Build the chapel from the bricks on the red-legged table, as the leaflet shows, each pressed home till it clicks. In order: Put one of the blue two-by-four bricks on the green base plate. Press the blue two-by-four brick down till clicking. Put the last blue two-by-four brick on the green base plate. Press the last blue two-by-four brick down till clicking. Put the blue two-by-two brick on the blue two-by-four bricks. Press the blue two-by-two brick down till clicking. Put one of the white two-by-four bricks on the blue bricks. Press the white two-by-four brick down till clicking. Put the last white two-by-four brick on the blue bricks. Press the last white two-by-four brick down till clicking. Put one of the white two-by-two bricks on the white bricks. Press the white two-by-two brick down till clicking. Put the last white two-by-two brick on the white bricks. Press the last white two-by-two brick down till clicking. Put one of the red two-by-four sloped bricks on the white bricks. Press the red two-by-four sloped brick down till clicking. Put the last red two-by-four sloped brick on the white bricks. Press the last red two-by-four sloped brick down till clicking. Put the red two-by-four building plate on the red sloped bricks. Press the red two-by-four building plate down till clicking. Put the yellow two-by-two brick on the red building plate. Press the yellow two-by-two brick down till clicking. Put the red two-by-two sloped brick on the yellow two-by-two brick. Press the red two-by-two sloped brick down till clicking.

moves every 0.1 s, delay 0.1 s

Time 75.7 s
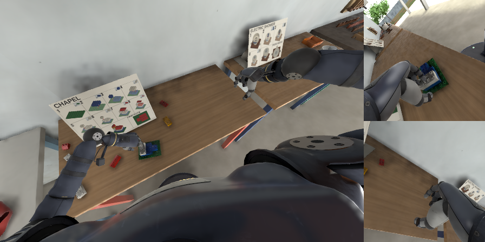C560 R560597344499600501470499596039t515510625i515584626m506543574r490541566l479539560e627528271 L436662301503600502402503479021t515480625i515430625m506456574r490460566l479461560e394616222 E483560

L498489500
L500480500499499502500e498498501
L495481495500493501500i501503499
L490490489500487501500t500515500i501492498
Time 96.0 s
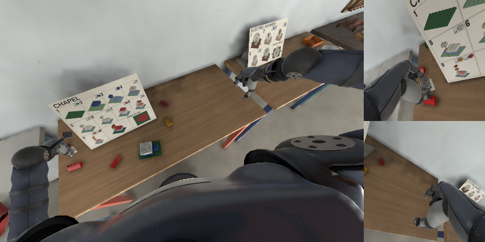C560 R561597344500600500470499596039t515510625i515584626m506543574r490541566l479539560e628528270 L364645292500600500576500435014t515473624i516432626m507455563r490457556l478459551e400617200 E483560

L551495512500509499500
L550499515500511499500e507506508
L550503517500512499500e507506510
L548507518500513500500
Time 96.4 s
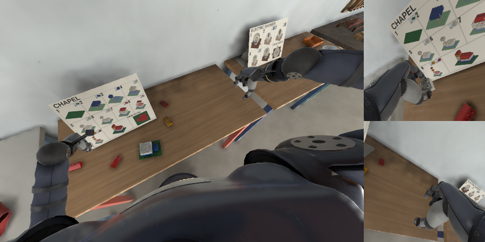C560 R560597344500600500470499596039t515510625i515584626m506543574r490541566l479539560e628528270 L386642298500600500567501425015t515473624i516432626m507455562r490457556l478459551e405620202 E483560

L548509519500514500500t503483495
L548511518500515499500
L549511516500516499500
L550510512500516500500
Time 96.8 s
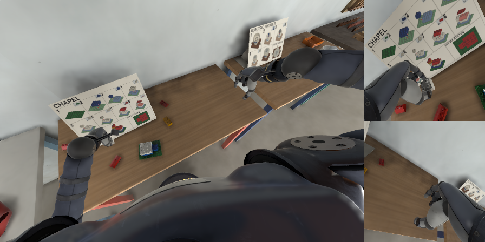C560 R560597344500600500470499596039t515510625i515584626m506543574r490541566l479539560e628528270 L410647306500600500547500412014t516473624i516432626m507455562r490457556l478459551e410624209 E483560

L550509509500517500500
L551508504500518499500
L551507499500518499500
L550507495500516499500
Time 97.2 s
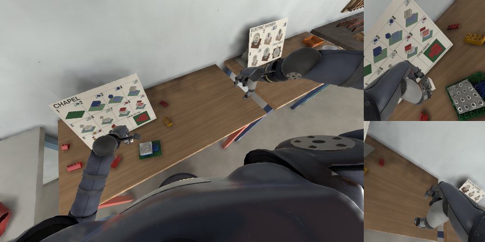C560 R560597344500600500470499596039t515510625i515584626m506543574r490541566l479539560e628528270 L430650310499600500525500403014t516473624i516432626m507455562r490457556l478459551e414626212 E483560

L550509492500512499500
L546512491500503500500
L540514492500494500500
L526511494500491499500
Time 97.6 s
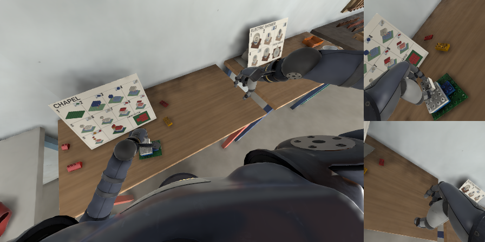C560 R561597344500600500470499596039t515510625i515584626m506543574r490541566l479539560e628528270 L454655306499600500511500401014t516473624i516432626m507455562r490457556l478459551e427629211 E483560

L512507497501492499500
L503503499501495500500
hold
hold
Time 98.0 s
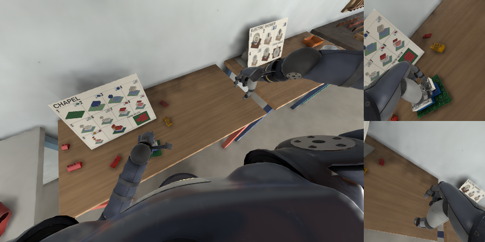C560 R560597344499600500470499596039t515510625i515584626m506543574r490541566l479539560e628528270 L459658305500600501520501402014t516473624i516432626m507455562r490457556l478459551e432629209 E483560

L500500500
hold
L499501499499502500500
L498503498499504500500e490499501
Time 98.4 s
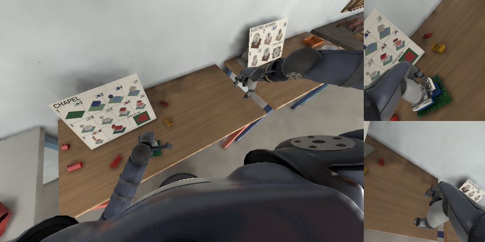C560 R560597344499600500470499596039t515510625i515584626m506543574r490541566l479539560e628528270 L459658305500600500520500402014t516473624i516432626m507455562r490457556l478459551e431629209 E483560

L498507499e491499499
L499510499
L500511499
L500510499
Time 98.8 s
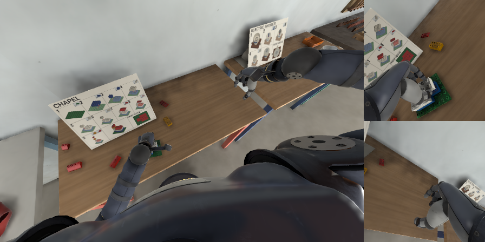C560 R561597344500600500470499596039t515510625i515584626m506543574r490541566l479539560e628528270 L459660305500600500517500401014t516473624i516432626m507455562r490457556l478459551e429629209 E483560

L499507500
L499504500
L499504500
L499504500
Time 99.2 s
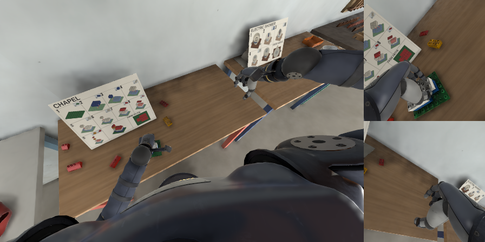C560 R560597344500600500470499596039t515510625i515584626m506543574r490541566l479539560e628528270 L458664305500600500517500401014t516473624i516432626m507455562r490457556l478459551e429629208 E483560

hold
hold
hold
L500501500t500488497i501513497
Lt500496499i500504499
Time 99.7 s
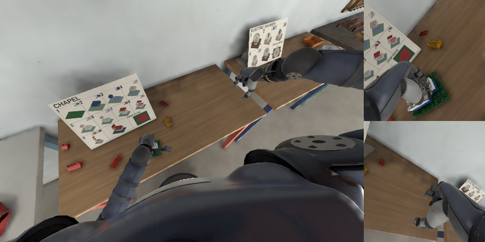C560 R560597344499600500470499596039t515510625i515584626m506543574r490541566l479539560e628528270 L458664305500600500517500402016t517474624i515432626m507455562r490457556l478459551e429629208 E483560

Lt500501500i500499500
Lt500502500i500498500
Lt500503500i500497500
L499500500t500504500i500496500
hold
Lm500501505r500502503l500500503
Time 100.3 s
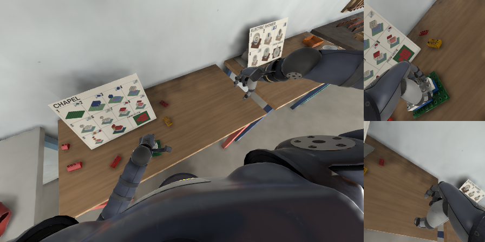C560 R560597344499600500470499596039t515510625i515584626m506543574r490541566l479539560e628528270 L458664305500600500517500402020t516477624i515428626m507455562r490457556l478459551e429629208 E483560

Lt499501500m500502507r500503504l500501503
L500498500m500501508r500501505l501502506
L500490500m500500506r500501503l500501504
L500483499m500500505l500500503
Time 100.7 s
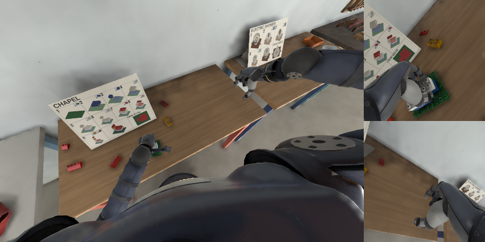C560 R560597344500600500470499596039t515510625i515584626m506543574r490541566l479539560e628528270 L458664305500600500517500401022t516479624i515426626m507457569r490459560l478460554e429629208 E483560

L501487495r500500502l500500502
L503495490500499500500r500500502
L504499486500498500500r500500502l500500502
L504500485500497500500r500500502
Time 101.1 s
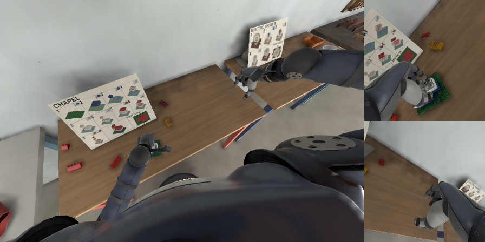C560 R560597344500600500470499596039t515510625i515584626m506543574r490541566l479539560e628528270 L459659302500600500518500402022t516479624i515426626m507457574r490460563l478460558e430628205 E483560

L502502491r500500502l501500501
L500506497r500500502
L499509500
L500510500l500501500
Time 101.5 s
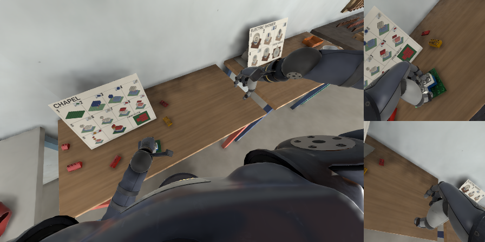C560 R560597344499600500470499596039t515510625i515584626m506543574r490541566l479539560e628528270 L460660298500600500520500402022t516479624i515426626m507457574r490460565l479460559e431628203 E483560

L500511499499500500500
L500512498i499500500
L500514498
L500514498
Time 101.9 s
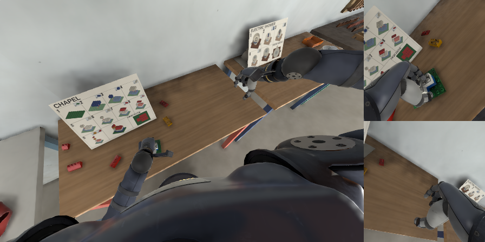C560 R560597344499600501470499596039t515510625i515584626m506543574r490541566l479539560e628528270 L460662300500600502521502402021t516479624i515429625m507457574r490460566l479461559e430628202 E483560

Li500497501
Li500496501
Li500495501
Li501495502
Li501494502
L499507498
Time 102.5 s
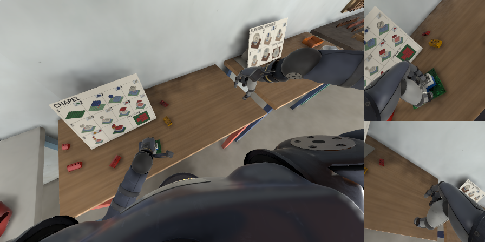C560 R560597344499600501470499596039t515510625i515584626m506543574r490541566l479539560e628528271 L460662300500600503521503402021t516479624i515429624m507457574r490460566l479461559e430628202 E483560

L500499498i501493502
L500488499e499501507
L498479502498501500500i500496501
L490481508499506501500i499502500
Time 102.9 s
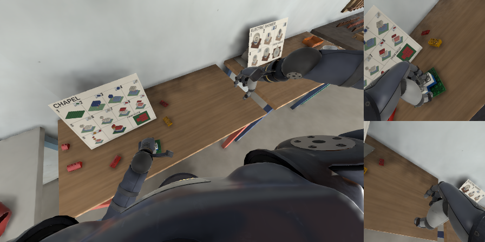C560 R560597344500600500470500596039t515510625i515584626m506543574r490541566l479539560e628528270 L460658298500600500520500402024t516479624i516423626m507457574r490460566l479461559e430628203 E483560

L481490514499512502500t499506500i499499499
L472497512499516504500t500508500i500497499
L467501504500517505500t500507500
L470500489500516506500
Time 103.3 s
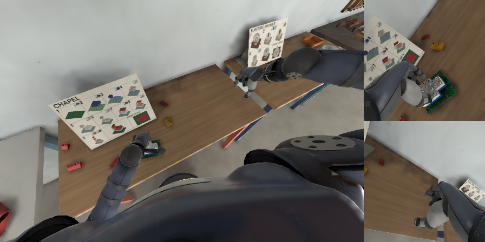C560 R560597344499600501470499596039t515510625i515584626m506543574r490541566l479539560e628528270 L452655303496600499505499400029t515484624i515422626m507457574r490460566l479461559e420627209 E483560

L476496475501516507500i500499500
L484492468501516508500
L490490467501515508500
L493491475502511507500
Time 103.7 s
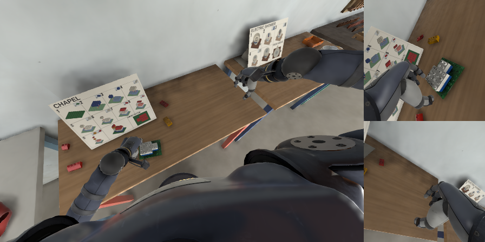C560 R560597344499600501470499596039t515510625i515584626m506543574r490541566l479539560e628528270 L440652293484599503478500403034t515487624i515420625m507457574r490460566l479461559e399615198 E483560

L494493484501508504500
L496497493500504502500
hold
L500500500
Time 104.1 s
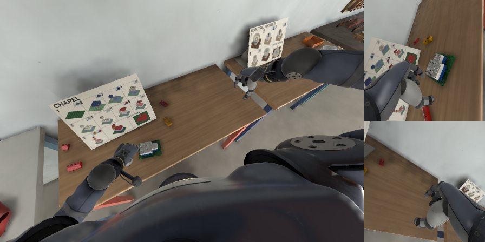C560 R561597344500600500470499596039t515510625i515584626m506543574r490541566l479539560e628528270 L438650286479597507468499405034t515487624i515420625m507457574r490460566l479461559e395611194 E483560

hold
B500500501
B500500506
B500500514
B500500525
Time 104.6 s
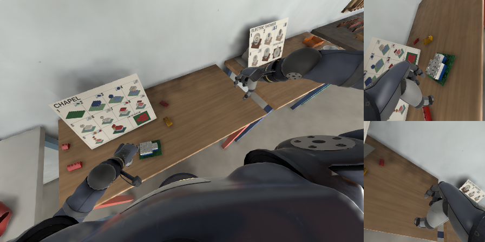C560 R560597344499600500470499595039t515510625i515584626m506543574r490541566l479539560e628528270 L438650286479597506468499405034t515487624i515420625m507457574r490460566l479461559e395611195 E483560

B500500535
R499500500 L499500499 B500500544
B500500552
R499500500 B500500559
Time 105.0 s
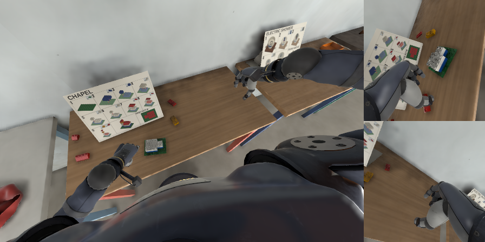C560 R560597344499600500470499596039t515510625i515584626m506543574r490541566l479539560e627528273 L438650286479597506468499405034t515487624i515420625m507457574r490460566l479461559e395610192 E483560

R499500500 B500500565
B500500570
R499500500 B500500575
B500500578
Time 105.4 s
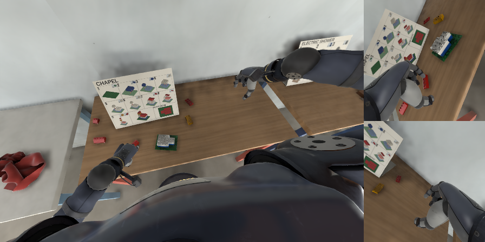C560 R560597344499600500470499596039t515510625i515584626m506543574r490541566l479539560e628529270 L438650286479598506468499405034t515487624i515420625m507457574r490460566l479461559e394610194 E483560

R499499500 B500500579
B500500579
B500500578
R500500500 B500500576
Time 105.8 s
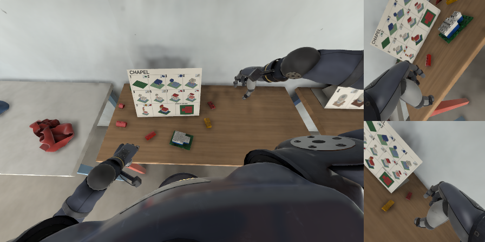C560 R560597344500600500470500596039t515510625i515584626m506543574r490541566l479539560e627529274 L438650286479598506468499405034t515487624i515420625m507457574r490460566l479461559e395610191 E483560

B501500572
B501500566
B500500560
B500500553
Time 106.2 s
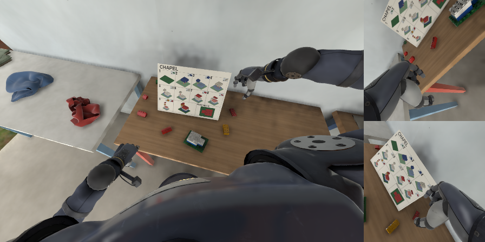C560 R560597344500600500470500596039t515510625i515584626m506543574r490541566l479539560e628529270 L438650286479598506468499405034t515487624i515420625m507457574r490460566l479461559e395610194 E483560

R501500499 B500500545
R501500499 B500500536
B500500526
R501500500 B500500516
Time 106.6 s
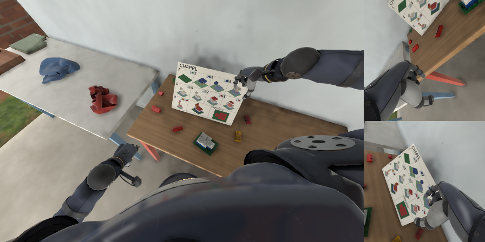C560 R560597344500600500470500596039t515510625i515584626m506543574r490541566l479539560e628529270 L438650286479598506468499405034t515487624i515420625m507457574r490460566l479461559e395610194 E483560

R502500500 L501500501 B501500506
B508500501
B521500499
B535500500
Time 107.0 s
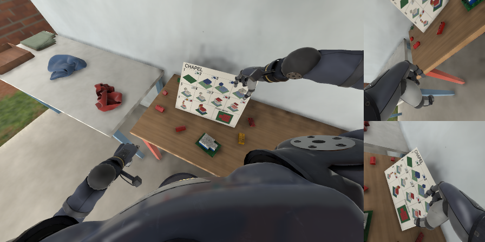C560 R560597344499600501470499595039t515510625i515584626m506543574r490541566l479539560e628529271 L438650287479597507468500405034t515487624i515420625m507457574r490460566l479461559e395611196 E483560

B546500501
B554500502
R499501502 B558500502
B557500501
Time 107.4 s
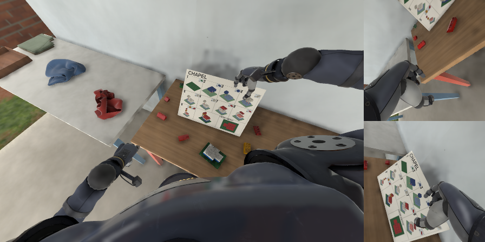C560 R561597344500600500470499596039t515510625i515584626m506543574r490541566l479539560e627528273 L438650286479598506468499405034t515487624i515420625m507457574r490460566l479461559e394611197 E483560

B552500501
B543500501
B532500501
L501499497 B518500500
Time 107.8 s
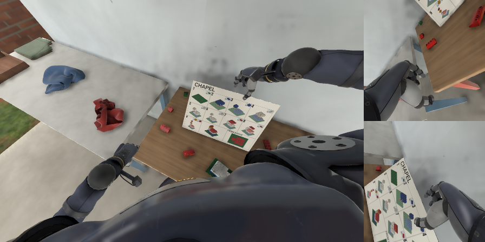C560 R561597343500600500470500596039t515510625i515584626m506543574r490541566l479539560e628528270 L438650286479598506468499405034t515487624i515420625m507457574r490460566l479461559e395611195 E483560

B505500498
B499500492
B499500484
B500500475
